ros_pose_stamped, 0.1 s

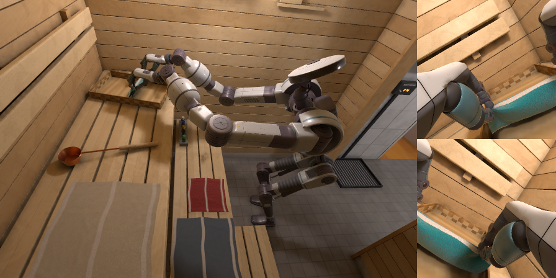R 1085 -245 544, 55 4 -83, 83 0 56, 0, tips 20 48 152, 31 59 154, 6 63 154. L 1081 -52 546, 54 -4 -84, -84 0 -54, 0, tips 23 -45 153, 30 -65 155, 6 -62 154. Base. Camera 593 1005 1230, 1 -72 -69, -99 -11 11
right_pose: {position: {x: 1.0853, y: -0.2446, z: 0.5444}, orientation: {x: 0.673, y: 0.680, z: 0.218, w: 0.192}}
right_gripper: {position: 0.0000}
right_thumb: {thumb_x: 0.0200, thumb_y: 0.0481, thumb_z: 0.1525}
right_index: {index_x: 0.0308, index_y: 0.0586, index_z: 0.1536}
right_middle: {middle_x: 0.0061, middle_y: 0.0634, middle_z: 0.1541}
left_pose: {position: {x: 1.0813, y: -0.0525, z: 0.5457}, orientation: {x: -0.675, y: 0.681, z: -0.214, w: 0.188}}
left_gripper: {position: 0.0000}
left_thumb: {thumb_x: 0.0228, thumb_y: -0.0455, thumb_z: 0.1529}
left_index: {index_x: 0.0301, index_y: -0.0653, index_z: 0.1545}
left_middle: {middle_x: 0.0059, middle_y: -0.0622, middle_z: 0.1539}
base: {forward: 0.0000, left: 0.0000, turn_left: 0.000}

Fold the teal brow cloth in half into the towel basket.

right_pose: {position: {x: 1.0708, y: -0.2442, z: 0.5360}, orientation: {x: 0.680, y: 0.685, z: 0.197, w: 0.172}}
right_thumb: {thumb_x: 0.0229, thumb_y: 0.0637, thumb_z: 0.1473}
right_index: {index_x: 0.0292, index_y: 0.0484, index_z: 0.1491}
right_middle: {middle_x: 0.0064, middle_y: 0.0589, middle_z: 0.1519}
left_pose: {position: {x: 1.0668, y: -0.0508, z: 0.5371}, orientation: {x: -0.681, y: 0.687, z: -0.192, w: 0.167}}
left_thumb: {thumb_x: 0.0232, thumb_y: -0.0623, thumb_z: 0.1471}
left_index: {index_x: 0.0293, index_y: -0.0531, index_z: 0.1495}
left_middle: {middle_x: 0.0063, middle_y: -0.0578, middle_z: 0.1517}
base: {forward: 0.0001, left: 0.0000, turn_left: 0.000}
